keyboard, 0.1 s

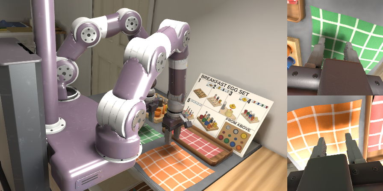R 193 587 856, 8 99 6, 76 -11 64, 44. L 83 587 985, 9 99 7, -76 11 -65, 44. Base. Camera 1474, 5 42 91, 99 -11 0

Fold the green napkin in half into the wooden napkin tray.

R> a17 f2 w10 k1 j1 z5 L> a16 f1 w11 k1 j1 z5
